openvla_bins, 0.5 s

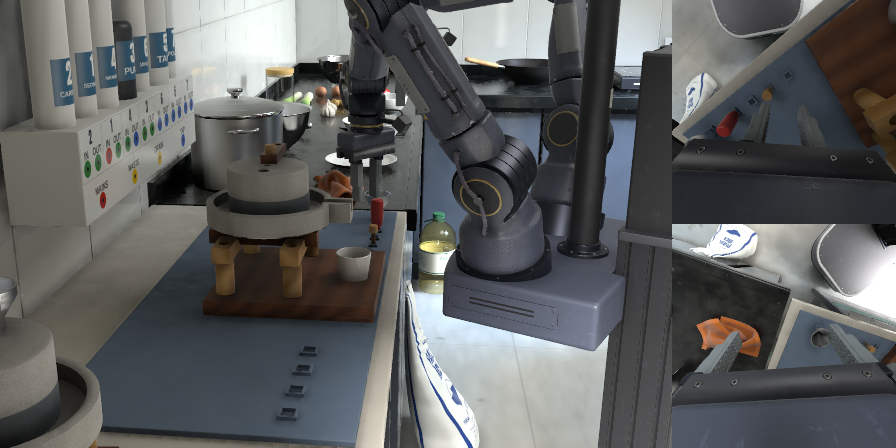R 165 -265 1913, 0 95 30, 29 29 -91, 110. L 58 -60 1645, 0 96 29, -74 20 -64, 34. Base. Camera 565, 0 -95 -30

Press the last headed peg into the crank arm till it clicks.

128 128 128 128 128 128 255 139 141 150 128 139 132 80 128 128 128
